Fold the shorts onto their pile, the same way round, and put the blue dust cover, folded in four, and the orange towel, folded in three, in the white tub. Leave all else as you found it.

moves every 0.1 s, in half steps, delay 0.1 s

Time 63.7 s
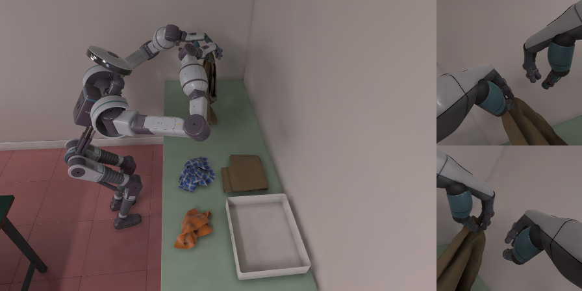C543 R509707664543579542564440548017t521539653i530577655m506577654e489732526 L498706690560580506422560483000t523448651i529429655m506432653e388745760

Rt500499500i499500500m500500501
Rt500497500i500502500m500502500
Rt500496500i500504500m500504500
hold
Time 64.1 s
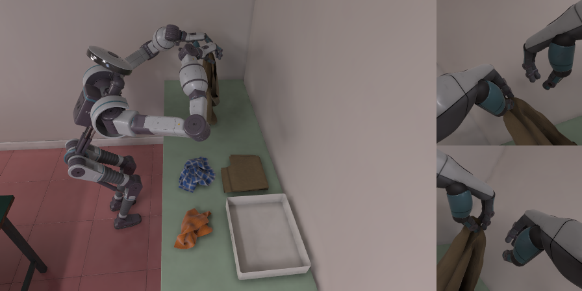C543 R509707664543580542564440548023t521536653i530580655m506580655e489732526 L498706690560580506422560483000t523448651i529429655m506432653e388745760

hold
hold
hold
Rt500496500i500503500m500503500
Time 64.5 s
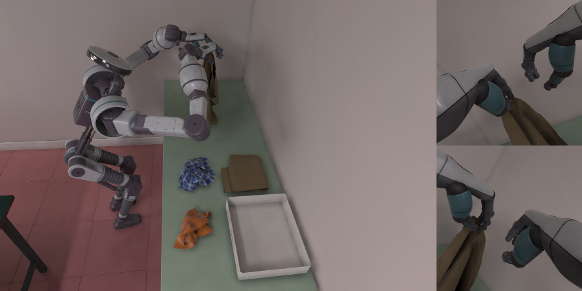C543 R509707664543580542564440548029t521534653i530583655m506583655e489732526 L498706690560580506422560483000t523448651i529429655m506432653e388745760

hold
Ri500503500m500503500
hold
hold
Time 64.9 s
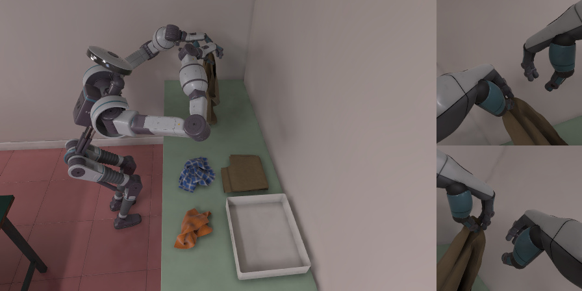C543 R509707664543580542564440548035t521530653i530586655m506586655e489732526 L498706690560580506422560483000t523448651i529429655m506432653e388745760

hold
Rt500496500i500503500m500503500
hold
Ri500503500m500503500
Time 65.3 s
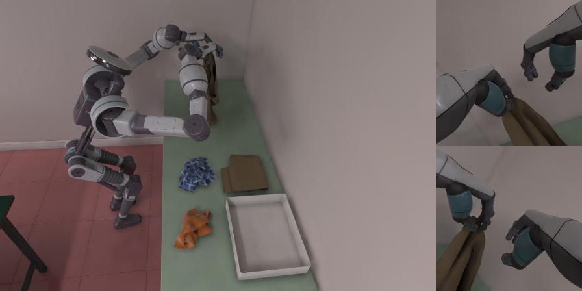C543 R509707664543580542564440548039t521528653i530588655m506588655e489732526 L498706690560580506422560483000t523448651i529429655m506432653e388745760

hold
hold
hold
hold
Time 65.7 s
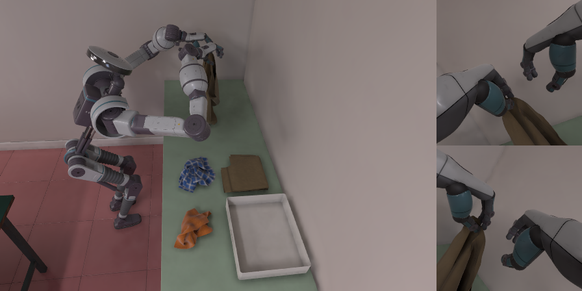C543 R509707664543580542564440548043t521526653i530590655m506590655e489732526 L498706690560580506422560483000t523448651i529429655m506432653e388745760

hold
hold
hold
R500502500
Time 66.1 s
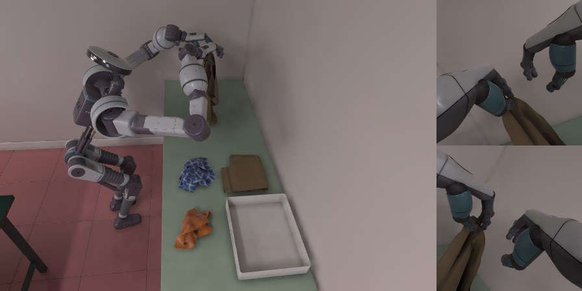C543 R509707664543580542564440548043t521526653i530590655m506590655e489732526 L498706690560580506422560483000t523448651i529429655m506432653e388745760

hold
R500500500
hold
hold
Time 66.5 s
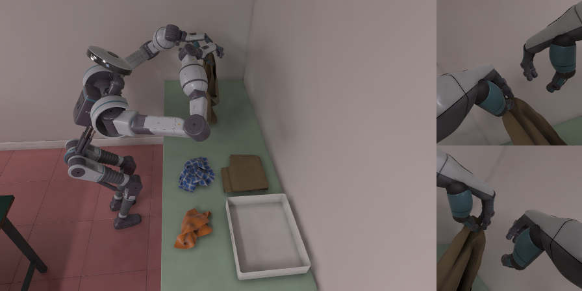C543 R509707664543580542564440548043t521526653i530590655m506590655e489732526 L498706690560580506422560483000t523448651i529429655m506432653e388745760

R495488494t501499500i500501500m500501500
R493474486
R488460477t500496500i500504500m500504500
R485458470t500498500i500501500m500501500
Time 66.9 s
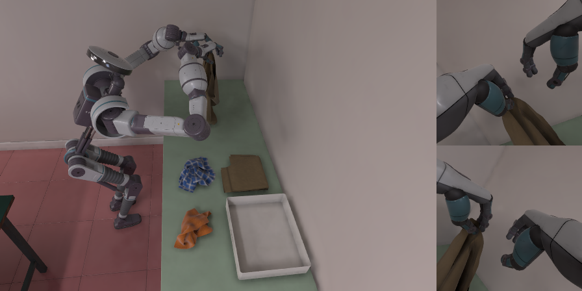C543 R509703662543579543564440548045t521526653i530591655m506591655e488731526 L498706690560580506422560483000t523448651i529429655m506432653e388745760

R480468461500498500500t500496500i500503500m500503500
R478482453502496499500t500499500i500501500m500501500
R478498446503496501500t500496500i500504500m500504500
R474512439503494501500t500499500i500501500m500501500
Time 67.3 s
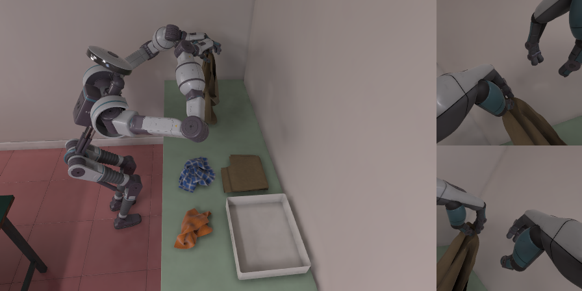C543 R504698653543579544563439548051t521522653i530594655m506594655e486729520 L498706690560580505422560483000t523448651i529429655m506432653e388745760

R472524436504492500500t500496500i500503500m500503500e470526423
R470530432504492500500t500499500i500501500m500501500e464532411
R471536429504492503500t500495500i500504500m500504500e458532412
R471540429504492503500t500499500i500501500m500501500
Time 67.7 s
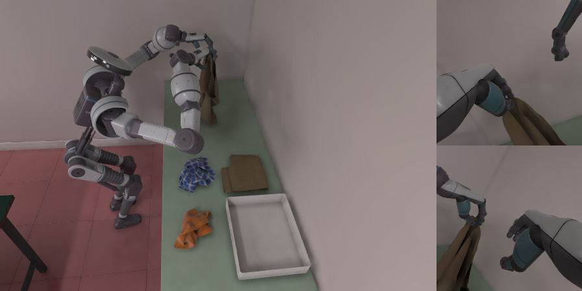C543 R498703639541577549560437550057t521520653i530597655m506597655e480735504 L498706690560580505422560483000t523448651i529429655m506432653e389746760

R473546433504494503500t500496500i500504500m500503500
R475550437504494503500t500499500i500501500m500501500
R478550442503492501500t501496500i500504500m500504500
R479550450503492501500t501499500i500501500m500501500
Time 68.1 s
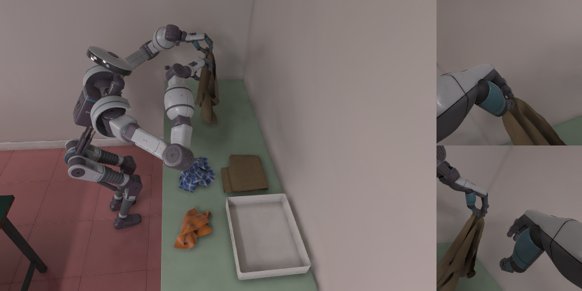C543 R492713625538576553558436551063t521516653i530600655m505600655e469743484 L498706690560580505422560483000t523448651i529429655m506432653e388745760

R483550457504490500500t500496500i500504500m500504500
R487554462504488500500t500499500i500501500m500501500
R490558467504488498500t500496500i500504500m500504500
R491562469505488497500t500499500i500501500m500501500
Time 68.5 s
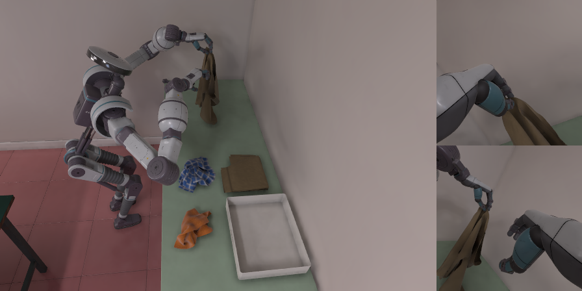C543 R488724616534574558553434553069t521514653i530603655m505603655e453749467 L498706690560580505422560483000t523448651i529429655m506432653e388745760

R492568470505488497500t500496500i500504500m500504500
R491574473504488498500t500498500i500501500m500501500
R495570480503490496500t500495500i500504500m500504500
R497564486503490496500t500498500i500501500m500501500
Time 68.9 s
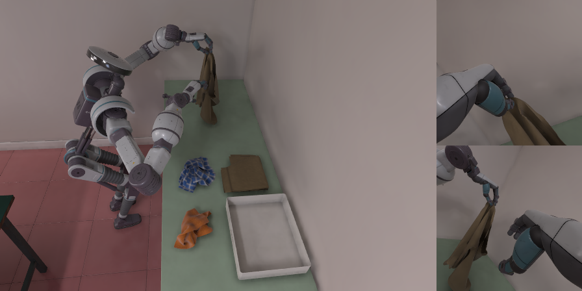C543 R486739610531571563547431555075t521510653i530606655m505606655e435749455 L498706689560580505422560483000t523448651i529429655m506432653e388745760

R499552489504492498500t500496500i500504500m500504500
R499538494502494499500t500496500i499504500m500504500
R498520496
hold
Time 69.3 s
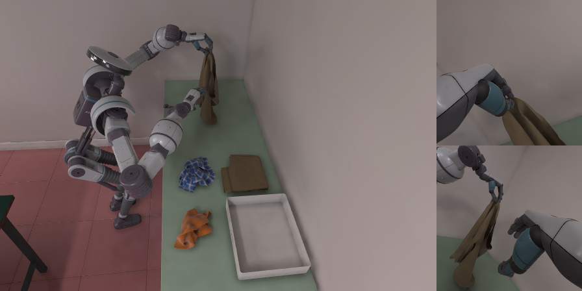C543 R486749609529569566542429556084t521506653i530611655m505610655e426748450 L498706690560580505422560483000t523448651i529429655m506432653e388745760

hold
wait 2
R500500500
hold
hold
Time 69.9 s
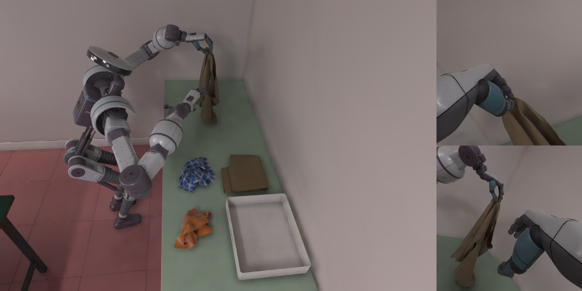C543 R486749609529569566543429556086t521505653i529611655m505611655e426747450 L498706690560580506422560483000t523448651i529429655m506432653e388745760

hold
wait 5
R506502504501502506500
R513504507504502512500
R520506512504502516500
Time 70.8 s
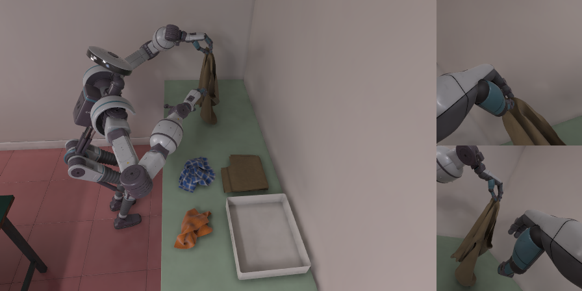C543 R486749609528570566545430555086t521505653i529611655m505611655e427748450 L498706690560580506422560483000t523448651i529429655m506432653e388745760

R525506514504504521500t500499500
R528508520506506526500
R529510521507506528500
R528512524507506528500
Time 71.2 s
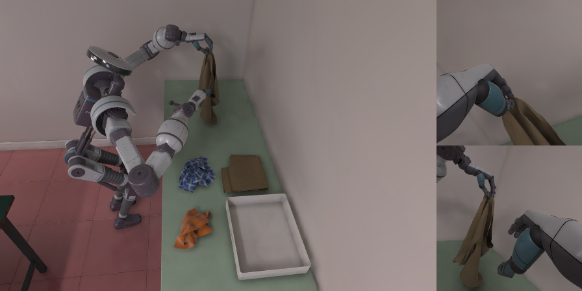C543 R491751613518571568558437551087t521504653i529611655m505611655e433750454 L498706690560580506422560483000t523448651i529429655m506432653e389745760

R528512524507506528500i500501500m500501500
R528514524505506529500e539510525
R526514525505506529500
R524512526507506528500
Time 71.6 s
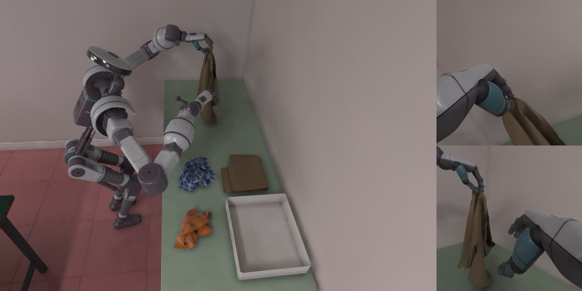C543 R497754618505570571573449545088t521504653i529612655m505612655e442754459 L498706690560580506422560483000t523448651i529429655m506432653e388745760

R524516526507506528500
R522516527507506528500
R521516528507506528500
R521516528507506528500
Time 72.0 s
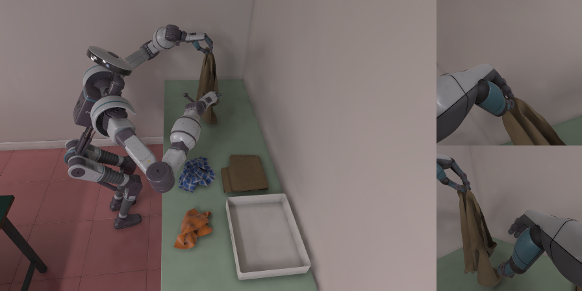C543 R501757624493566575584463540088t521504653i529612655m505612655e450757465 L498706690560580506422560483000t523448651i529429655m506432653e388745760

R517516529509508527500
R514518529513510522500
R513518529519512520500e516518514
R513520529522514518500
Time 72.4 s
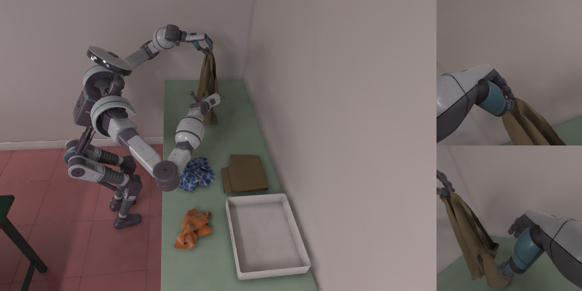C543 R505761631486557581592477532088t521504653i529612655m505612655e456761470 L498706690560580506422560483000t523448651i529429655m506432653e388745760

R512520532521514516500
R511522535520514517500
R510522538520514517500
R508524538521514516500
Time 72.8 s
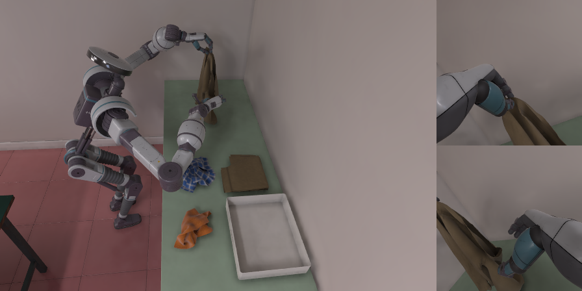C543 R508764639488542590597486519088t521504653i529612655m505612655e460767475 L498706690560580506422560483000t523448651i529429655m506432653e389745760

R507524537522514518500
R506522535520514517500
R505518531516512514500
R502514526514510511500e508546530
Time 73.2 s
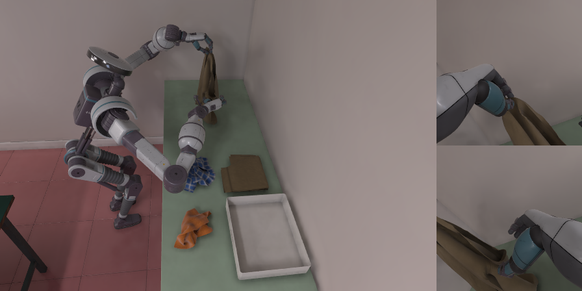C543 R510769647493527596600496508088t521504653i529612655m505612655e464780482 L498706690560580506422560483000t523448651i529429655m506432653e389745760

R501510520511508508500
R498504510
R499504503
hold
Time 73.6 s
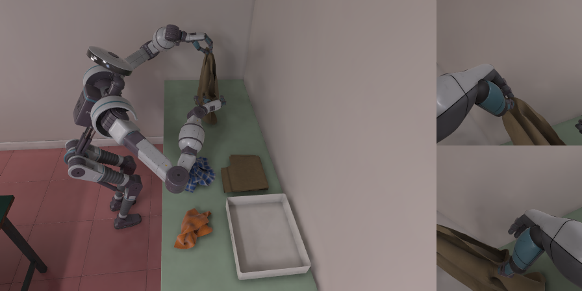C543 R510770650496521598600500504088t521504653i529612655m505612655e465788487 L498706690560580506422560483000t523448651i529429655m506432653e389745760

hold
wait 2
R498502510
R499504521
R499508534
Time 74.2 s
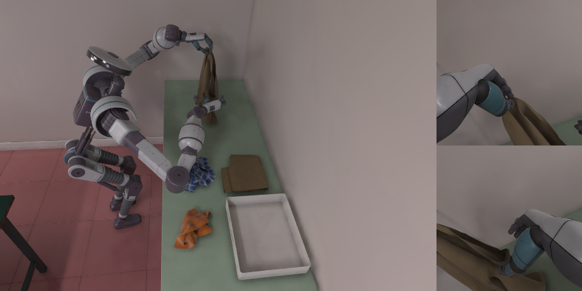C543 R510771652496521598600500504088t521504653i529612655m505612655e465789488 L498706689560580506422560483000t523448651i529429655m506432653e389745760

R498510541
R497512551
R496512554e523526555
R497512551
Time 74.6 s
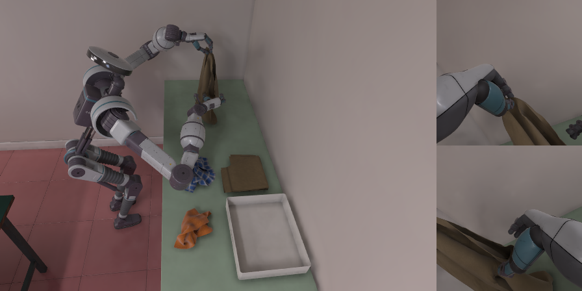C543 R509773661496521598600500504088t521504653i529612655m505612655e469794497 L498706690560580506422560483000t523448651i529429655m506432653e389745760

R498510546
R497510535
R496506524
R499504512
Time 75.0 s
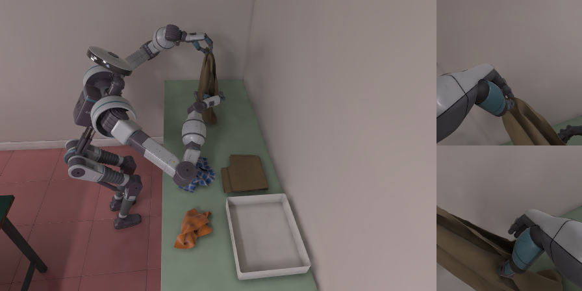C543 R509775670496521598600500504088t521504653i529612655m505612655e473799507 L498706690560580506422560483000t523448651i529429655m506432653e389745760

hold
R500500500
hold
hold
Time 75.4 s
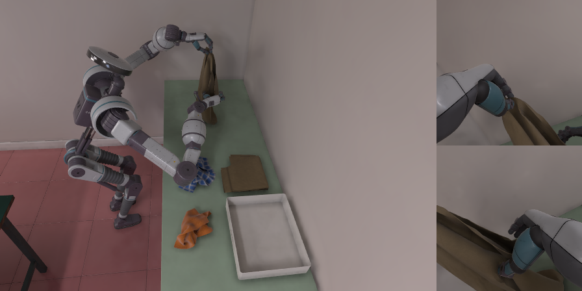C543 R509776671496521598600500504088t521504653i529612655m505612655e473800509 L498706690560580506422560483000t523448651i529429655m506432653e389745760

Rt500503500i500499500m500497500
Rt500504500i500496500m500496500
hold
Ri501500500m500500499
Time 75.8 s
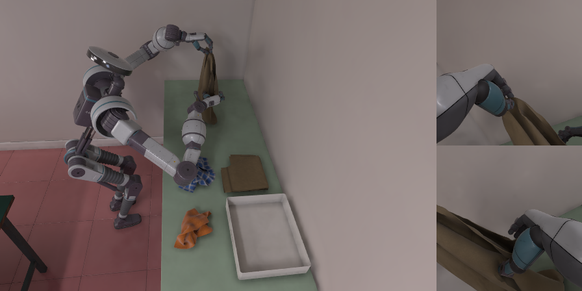C543 R509776671496521598600500504082t521506653i529610655m505609655e473800509 L498706690560580506422560483000t523448651i529429655m506432653e389745760

Rt500506500i500498500m500498499
Rt500501500i500499500m500499500
Rt500504500i500497500m500498500
Rt501500500i500501500m500499500
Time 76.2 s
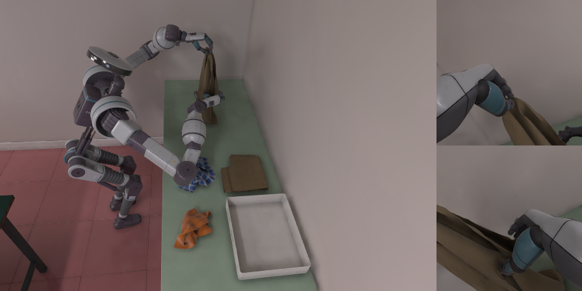C543 R509776671496521598600500504077t521510653i530608655m505608654e473800509 L498706690560580506422560483000t523448651i529429655m506432653e389745760

Rt500502500i500497500m500497500
Rt500505500m500498500
Rt499500500i500501500m500499500
Rt500499500i500499500m500499500
Rt500504500i500497500m500498500
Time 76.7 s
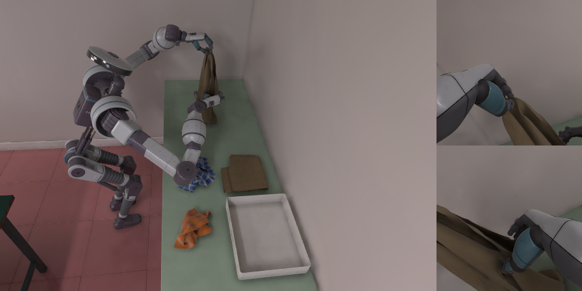C543 R509776671496521598600500504073t521513653i530607655m505605654e473800509 L498706690560580506422560483000t523448651i529429655m506432653e389745760

Rt500501500i500501500m500499500
Rt500502500i500499500m500497500
Ri500500499m501500500
Rt500509500i500494500m500497500
